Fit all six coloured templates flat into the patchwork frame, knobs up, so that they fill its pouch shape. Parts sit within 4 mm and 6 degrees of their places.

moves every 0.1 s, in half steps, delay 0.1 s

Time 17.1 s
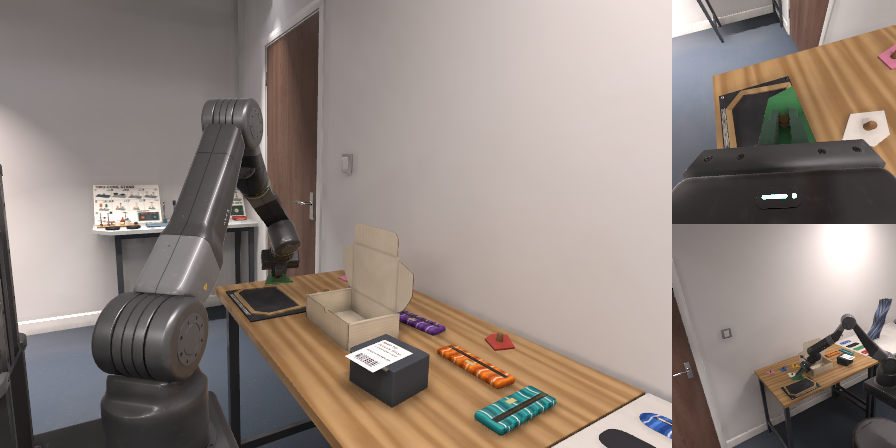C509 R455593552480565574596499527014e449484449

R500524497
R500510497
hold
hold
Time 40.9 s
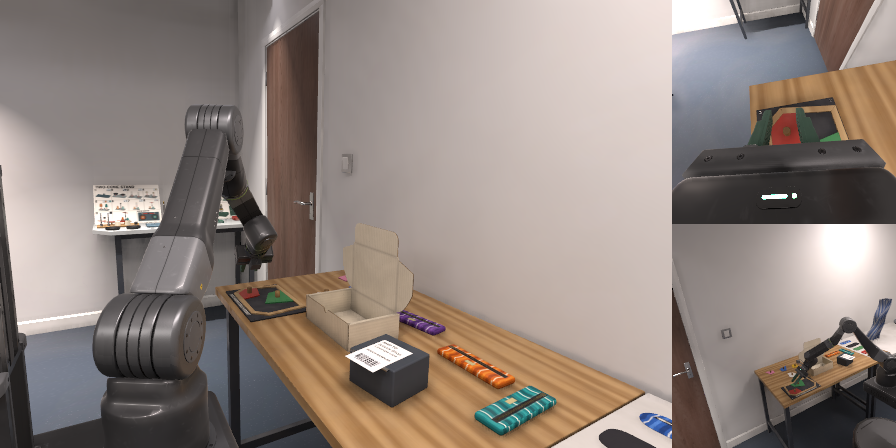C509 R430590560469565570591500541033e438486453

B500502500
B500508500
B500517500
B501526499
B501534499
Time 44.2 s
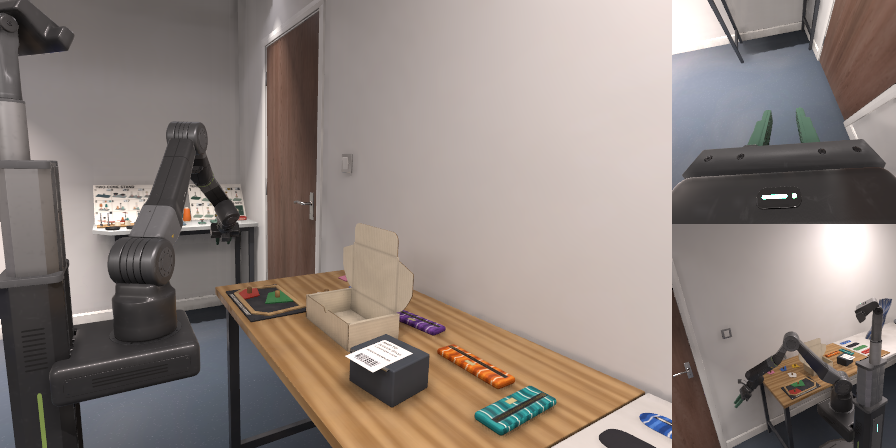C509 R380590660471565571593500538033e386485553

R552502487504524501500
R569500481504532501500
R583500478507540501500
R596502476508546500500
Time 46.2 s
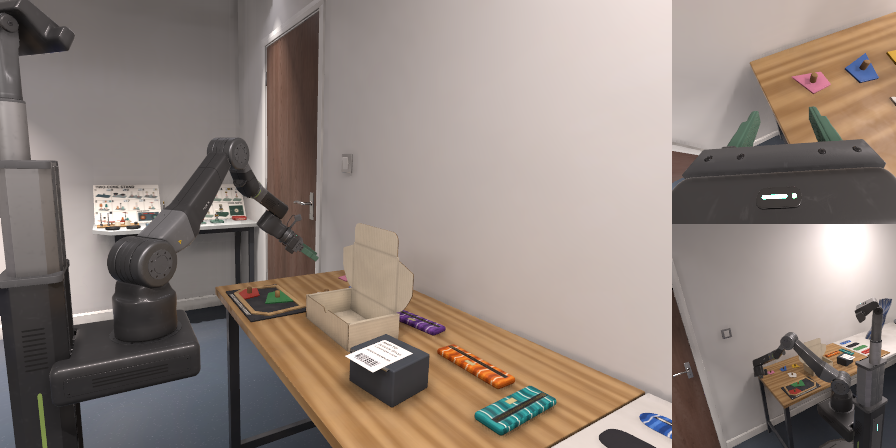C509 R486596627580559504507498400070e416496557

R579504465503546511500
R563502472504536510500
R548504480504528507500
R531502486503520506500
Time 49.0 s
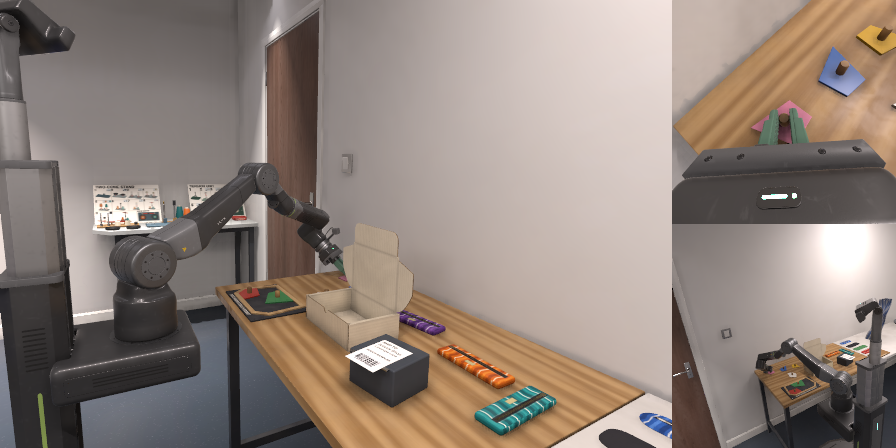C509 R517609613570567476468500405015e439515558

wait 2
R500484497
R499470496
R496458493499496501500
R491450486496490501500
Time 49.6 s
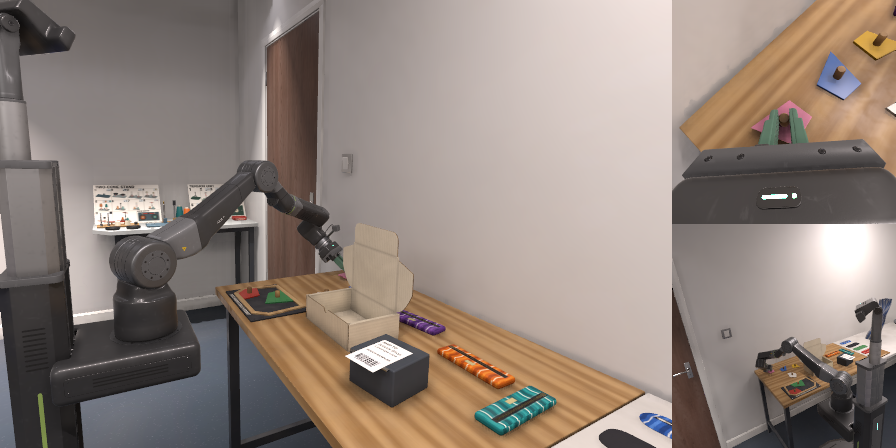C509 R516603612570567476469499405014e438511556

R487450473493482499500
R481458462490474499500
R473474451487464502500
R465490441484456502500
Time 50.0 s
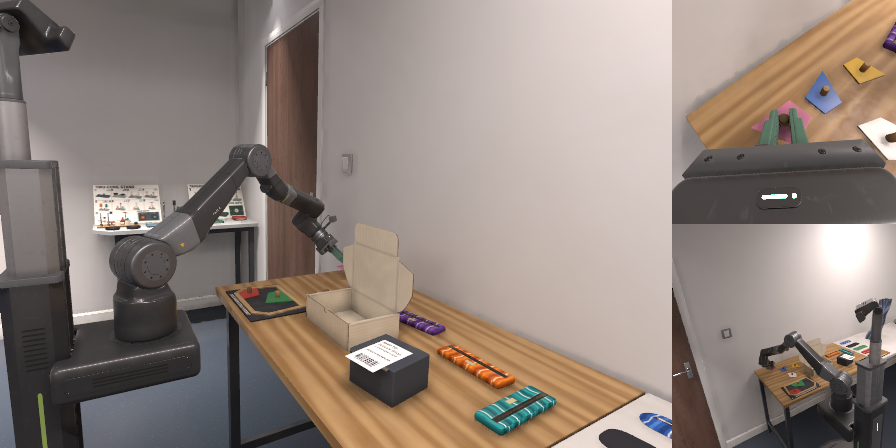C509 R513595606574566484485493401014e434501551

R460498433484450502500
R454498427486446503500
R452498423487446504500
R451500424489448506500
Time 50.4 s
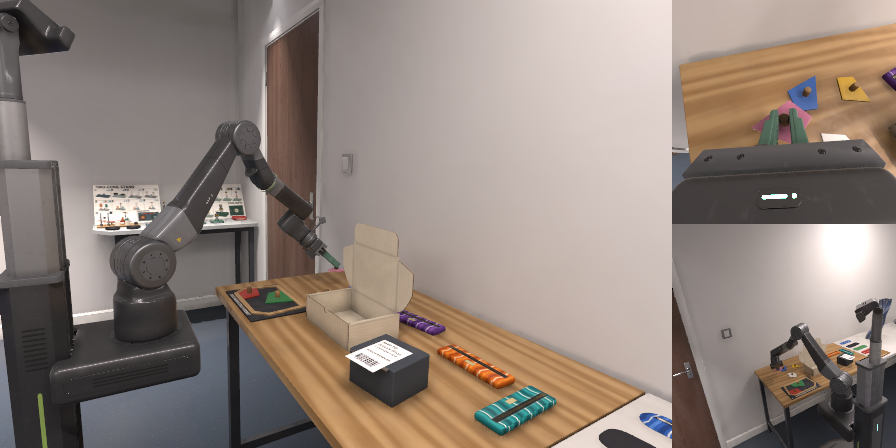C509 R504595591575566506524482405014e428485538

R453500426493450507500
R451500424496452507500
R448500424499454507500
R448500424500454506500
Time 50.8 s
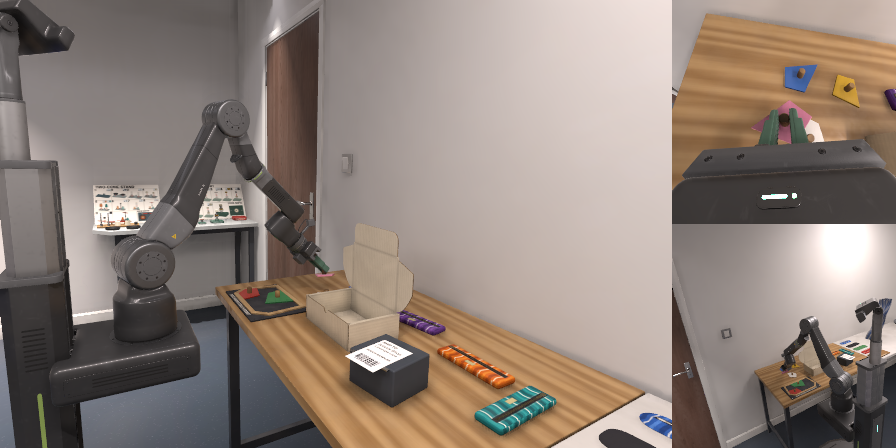C509 R491595573563571533562480425014e423472518

R450500426503458506500
R448502424504460507500
R447502423506462508500
R447502423507464510500
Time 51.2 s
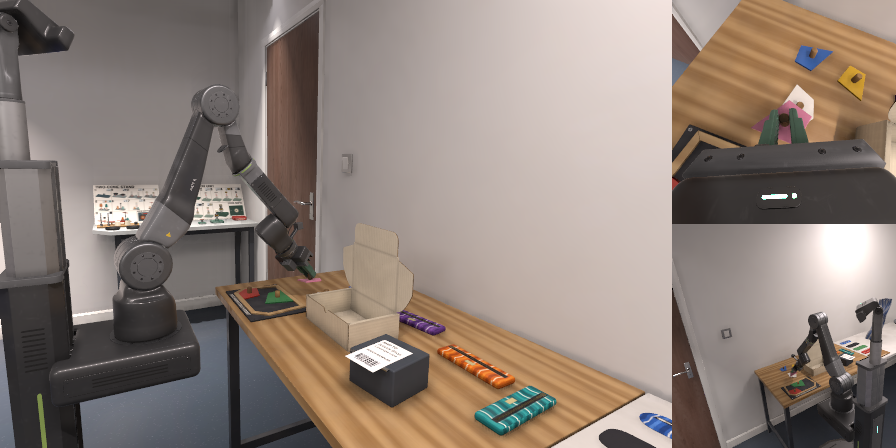C509 R481595558548572550582484445014e422467507

R448502424509468508500
R453500428510472510500
R458502440510476510500
R466508449510482507500
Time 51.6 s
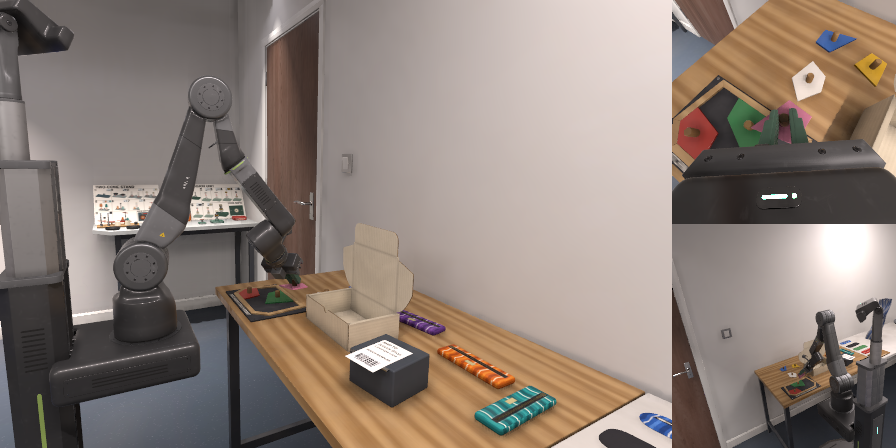C509 R469595541527570566594495467014e423465493

R476514462509488506500
R483518475506492506500
R490516487503496503500
R497512494
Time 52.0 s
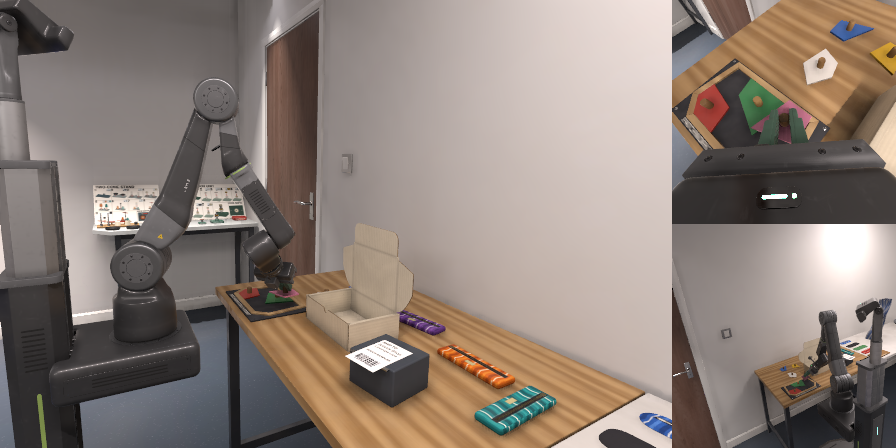C509 R465598535520567571596499473014e428467490

hold
hold
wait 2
R499500501
hold
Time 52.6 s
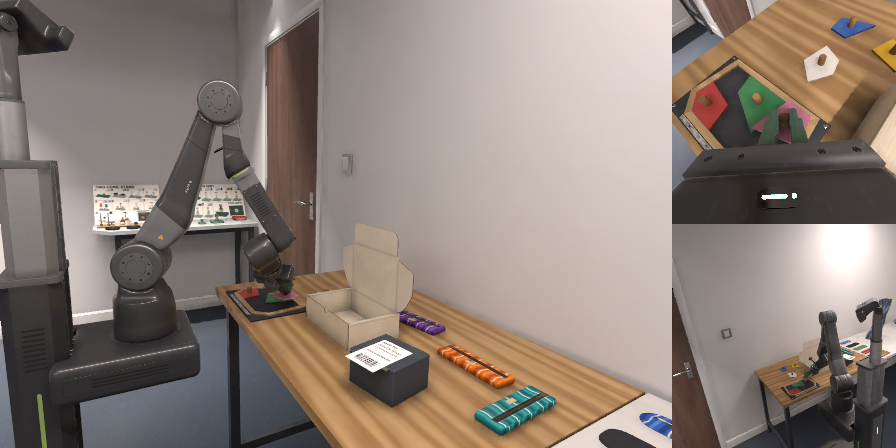C509 R465599535520567571596499473014e431468490

R499500501
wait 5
R497510500
R496520501
R497524503
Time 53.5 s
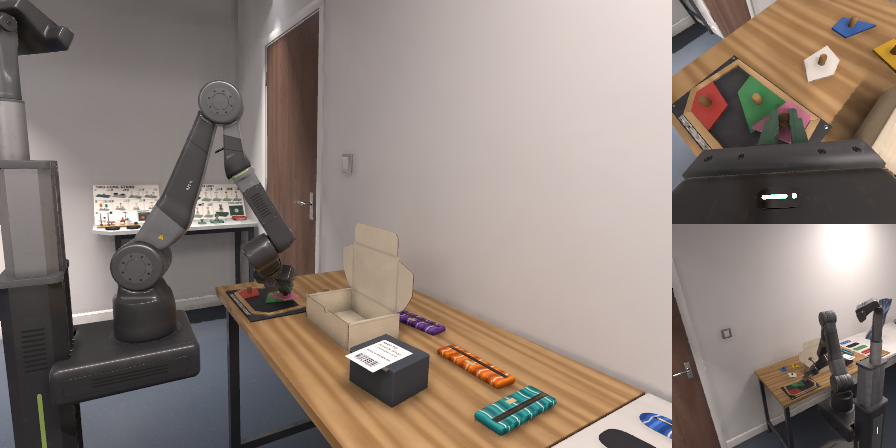C509 R465600535520567571596499473014e432469490

R499522501
R499516499
R499512499
R501508501
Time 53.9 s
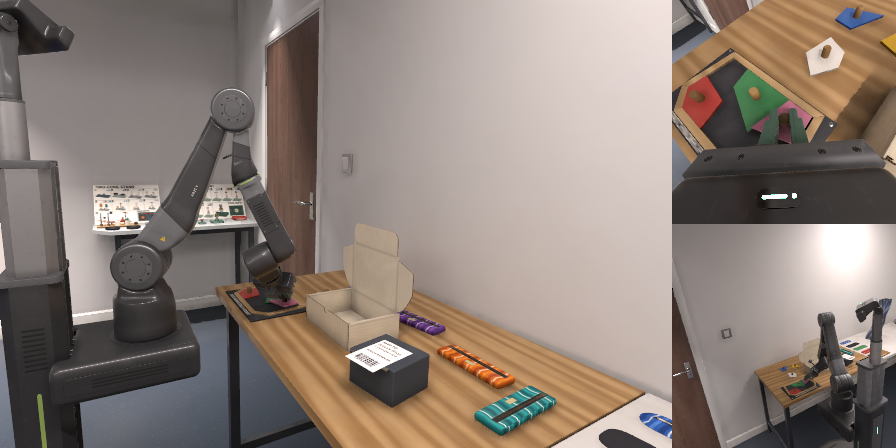C509 R465605535520567571596499473014e438472491

R506506503
R504504501
R503502500501500499519
R500500500
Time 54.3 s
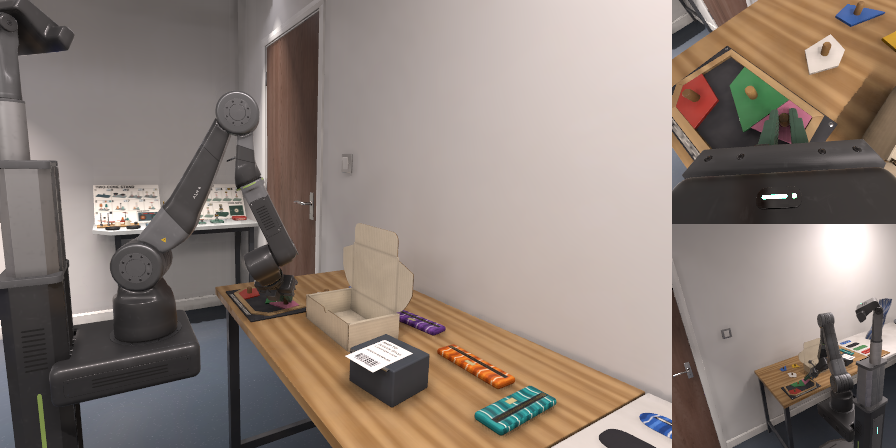C509 R466607535520567571596499473014e441474491

R500500500500500500500
hold
hold
hold
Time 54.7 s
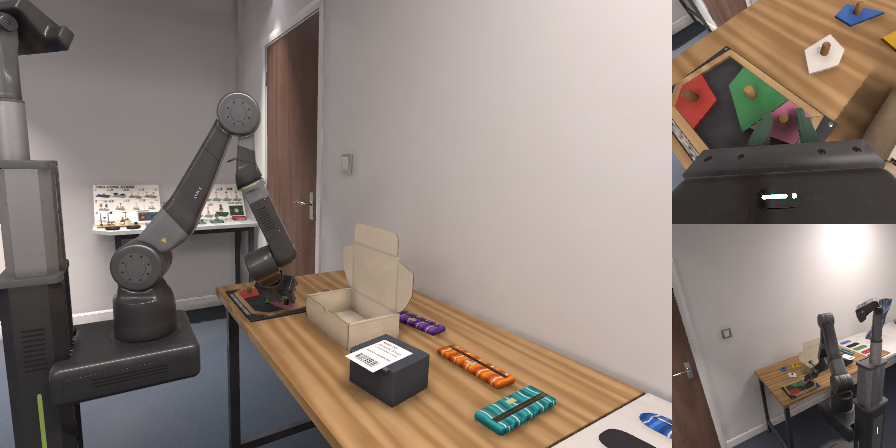C509 R466607535520567571596500473033e441474491

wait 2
R499488501
R499476501
R501462504497504500500
R507456510494512503518
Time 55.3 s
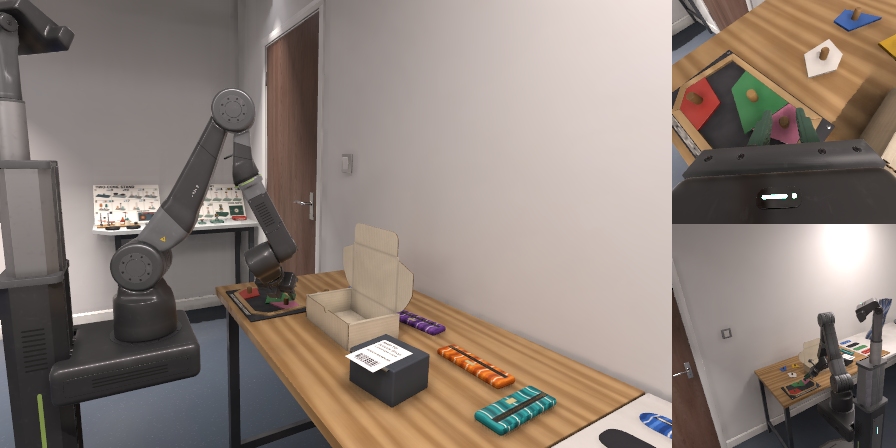C509 R466604536521567571596500473033e438472491

R514460517492520503500
R521470524490526502537
R526484531490534502500
R529496536489542503500
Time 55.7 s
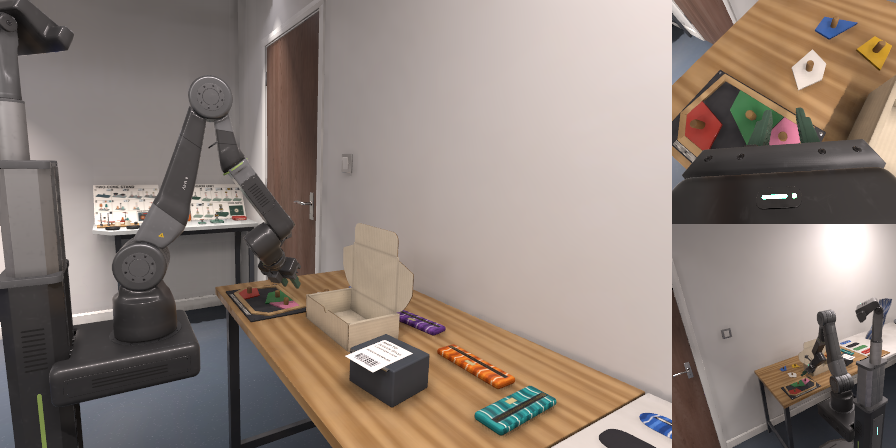C509 R471596541533573560588499453054e421464495

R533500538492548503500
R534500539494552500500
R534500539499556499500
R534496542501556496500
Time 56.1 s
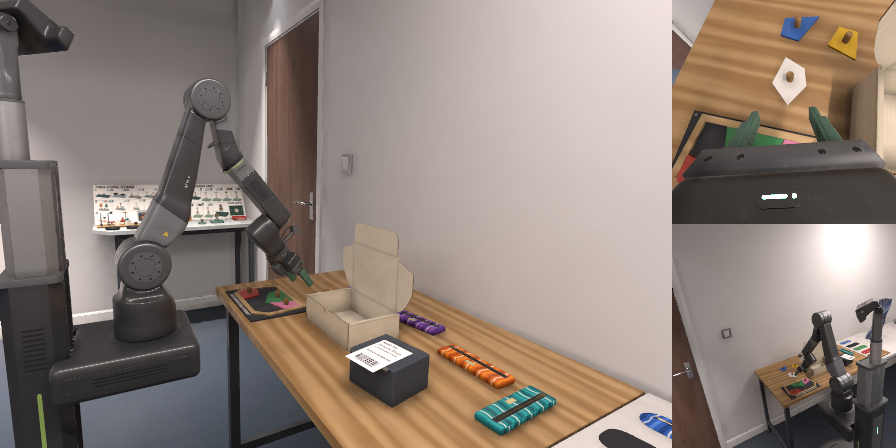C509 R478597549549576543568497427070e418465502

R532498536503552494500
R529500534507548493500
R524504527507542493500
R517506520504534493500
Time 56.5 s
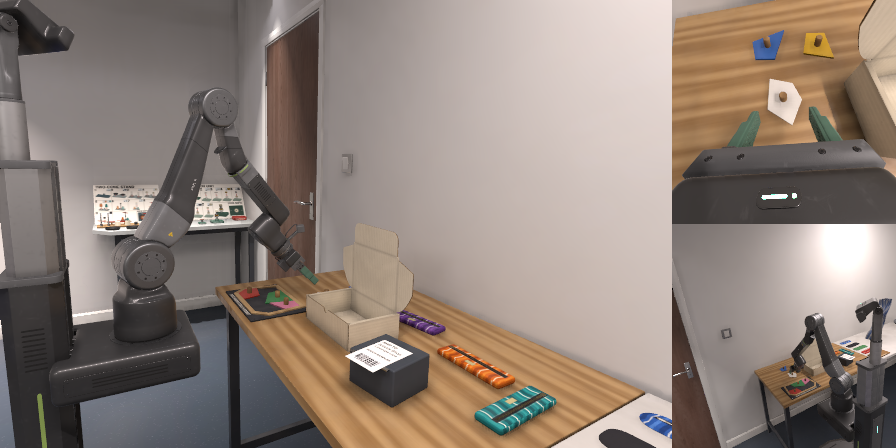C509 R484597557565572523534499406070e418468513

R510506513503522494500
R507504507504512496500
hold
R500500500
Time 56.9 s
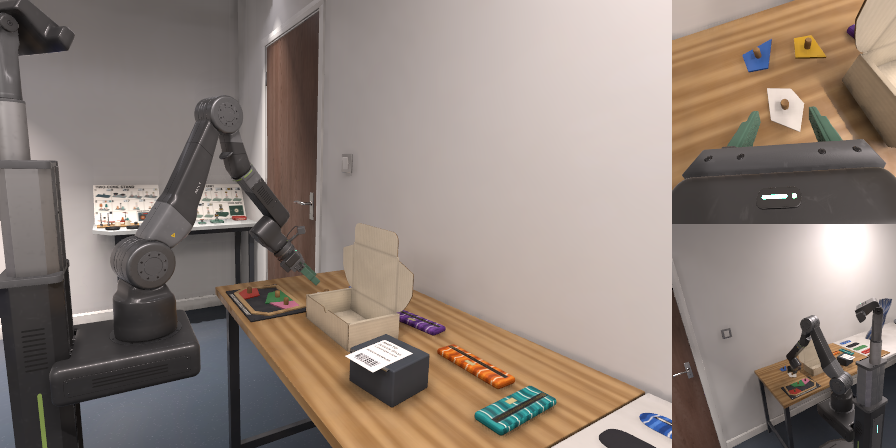C509 R487598560571569514520500402070e420471520

R499500499500500500500
hold
R499498499
hold
R506506500500500500484
R520520503
R534532505500500500463
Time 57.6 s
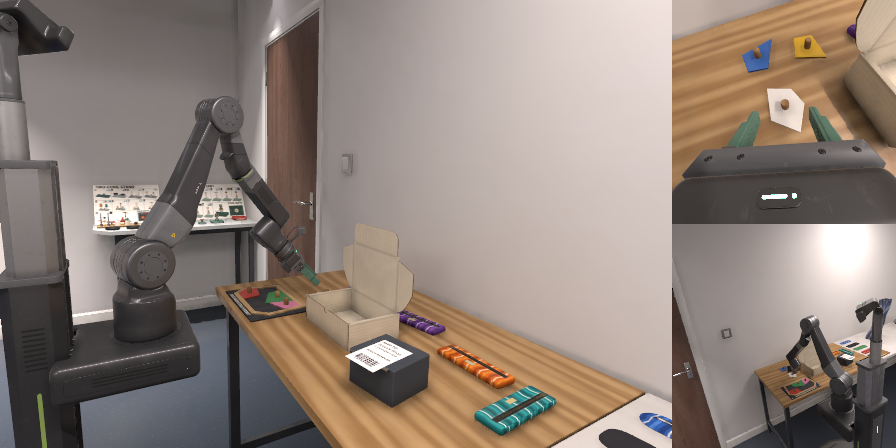C509 R488600560571569514520500402070e422473522

R541540507
R537536505
R524524501
R511510500
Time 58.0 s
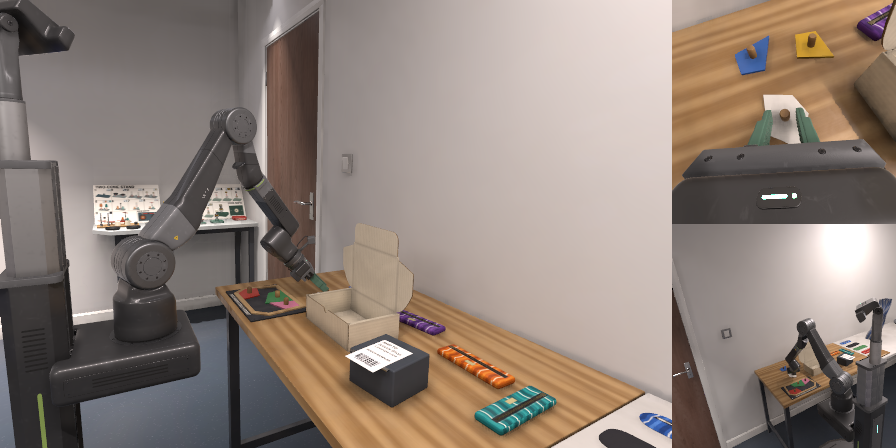C509 R496607561570570514520500402033e429479527

hold
hold
R499498499500500500466
hold
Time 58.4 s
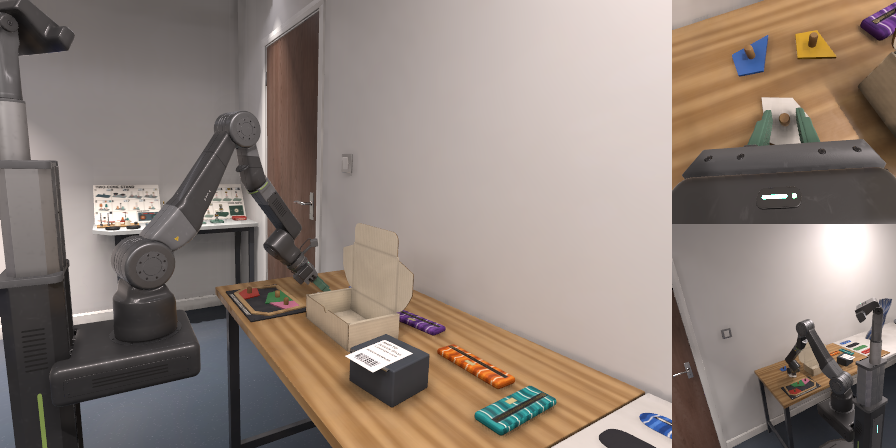C509 R497609562570570514520500402033e430480528

hold
hold
hold
hold
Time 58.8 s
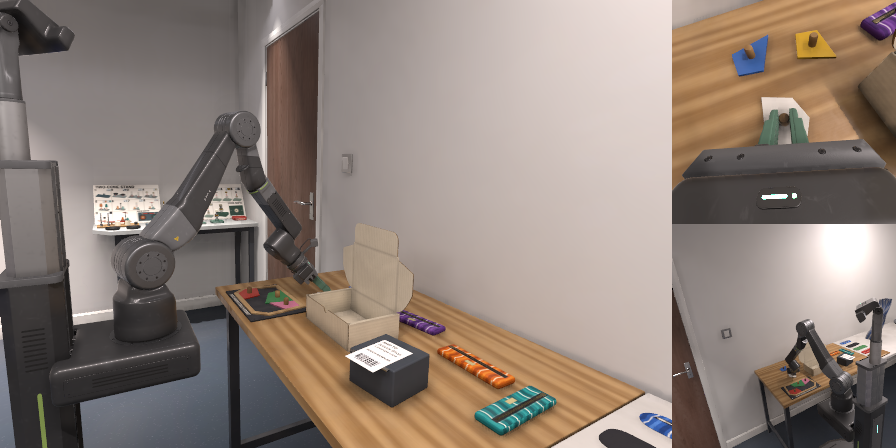C509 R497609562570570514520500402014e430480528

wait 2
R499486499
R499472499
R494458494500504500500
R486450489501508501500
R476452479503514503500
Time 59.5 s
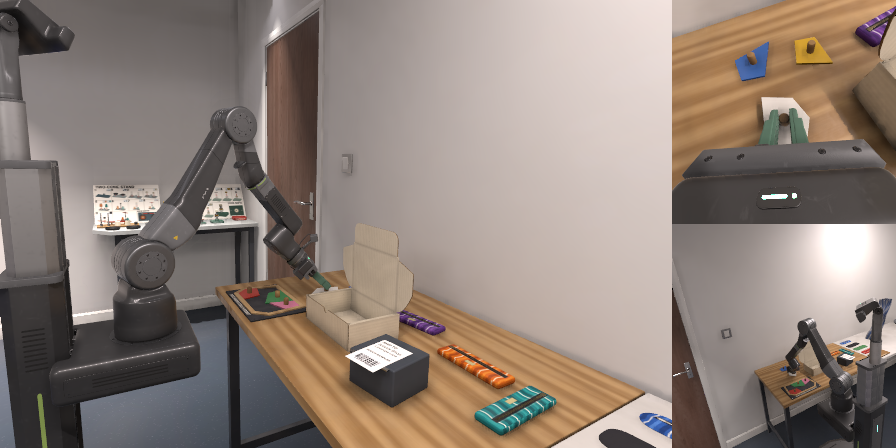C509 R497603561571570513518500402014e428477524

R466462469504522504500
R453478460503530506500
R441492451503538506500
R433500446504544504500
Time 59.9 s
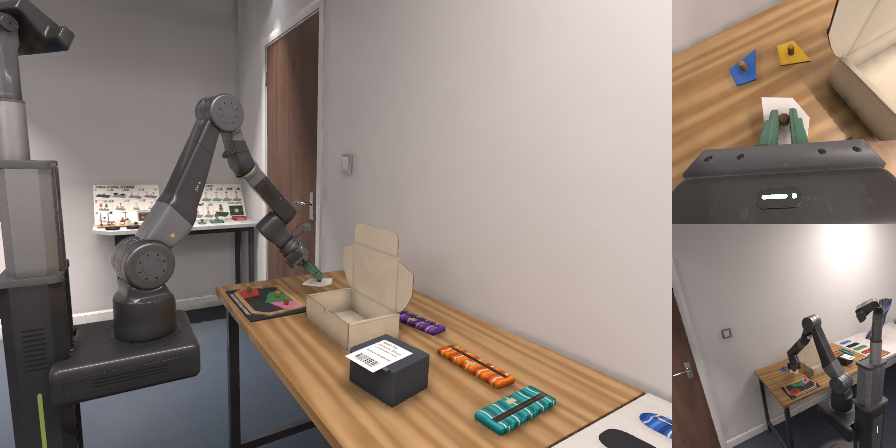C509 R489595555570572503502503400014e420470517

R427502440501548504500
R426500436500550503500
R423500436499548501500
R424500437497546500500
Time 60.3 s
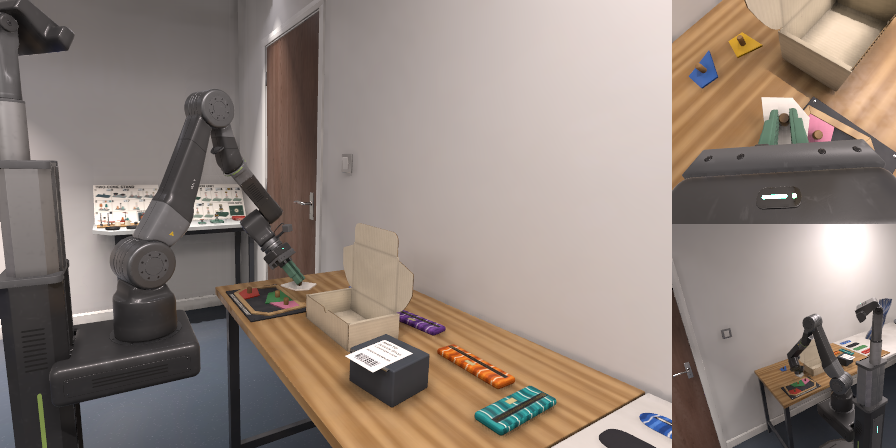C509 R474595542565573481467504406014e414468517

R430500440496546499500
R439508448493540499500
R449518455491532497500
R461526468494524497500
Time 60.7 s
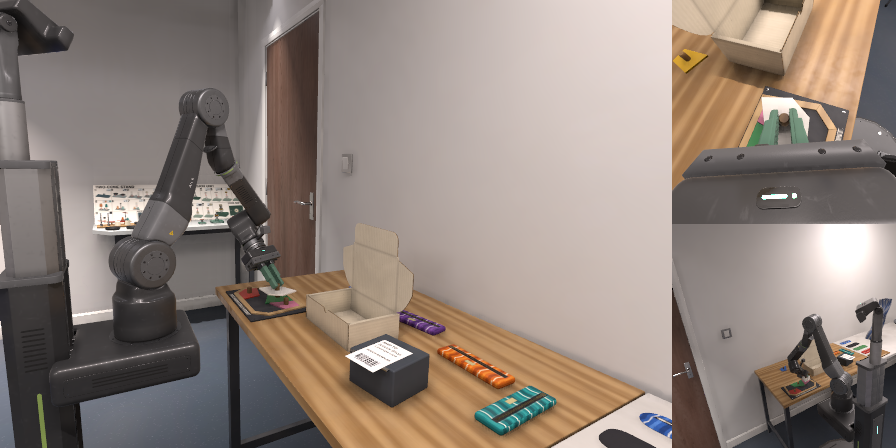C509 R458596530555572458438502421014e411468519

R473530476496516499500
R486524486497510500500
R494518494
hold
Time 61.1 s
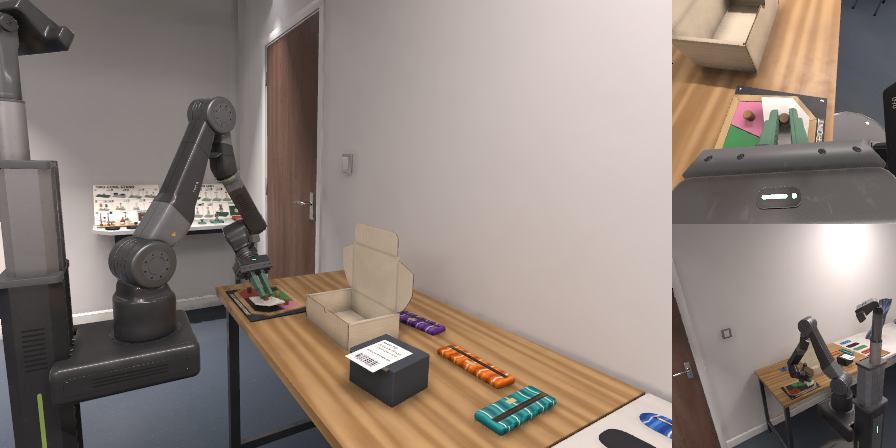C509 R452602525550570449428500430014e414472526

hold
hold
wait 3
R500506500
R501512499
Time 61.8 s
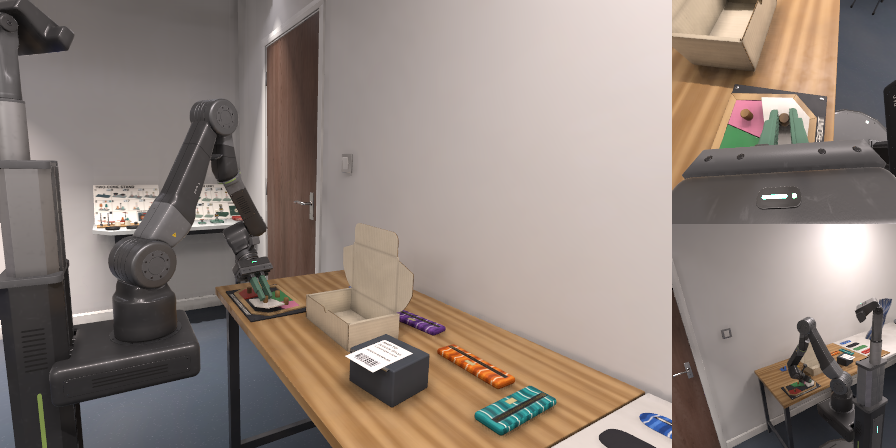C509 R452603525550570448428500431014e415472527

R501514499499500499500
R500512497
R499508499
R499504496
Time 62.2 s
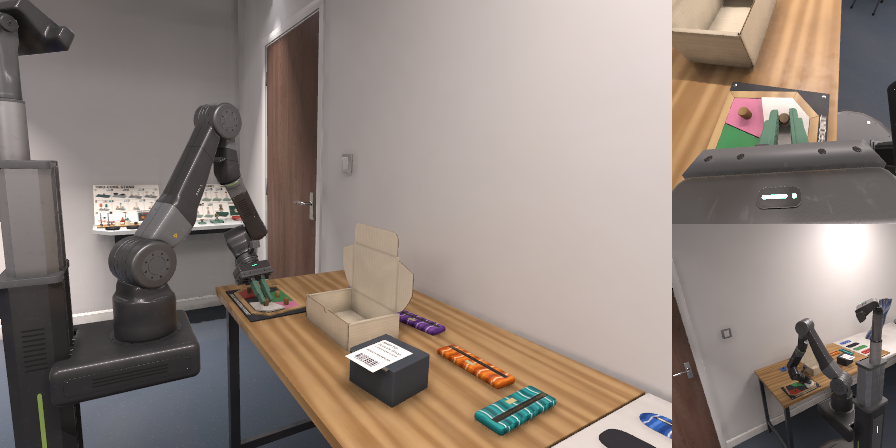C509 R452606525550569448428500431014e417475530

R499504496
R499504499500500500519
hold
hold
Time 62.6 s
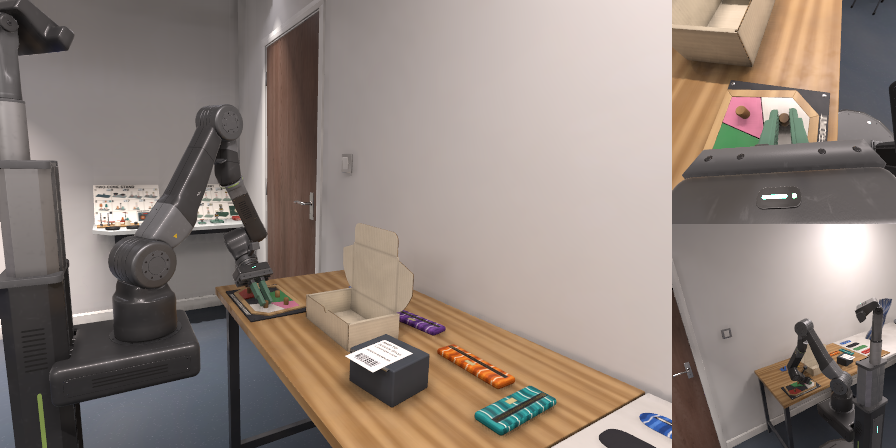C509 R452607525550569448428500431014e417476531

hold
R500498497
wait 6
R500500497
hold
hold
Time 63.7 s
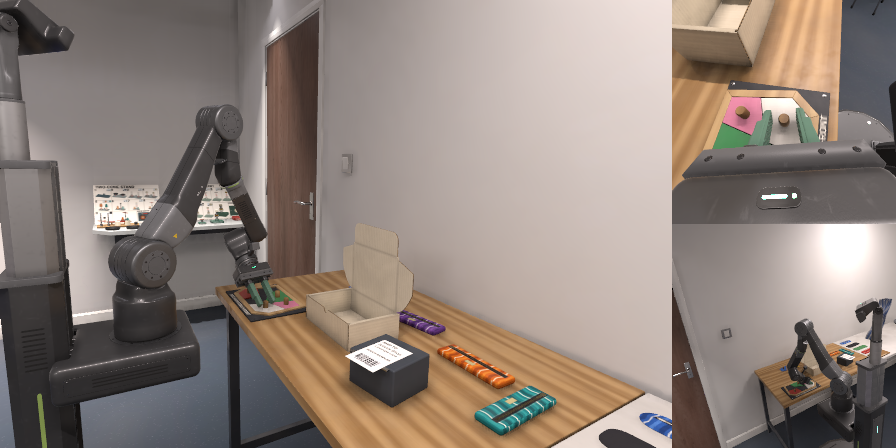C509 R452607524550569448428500431033e417476531

hold
R499488499
R501474501
R509462514500498500500
R519458529503494500518
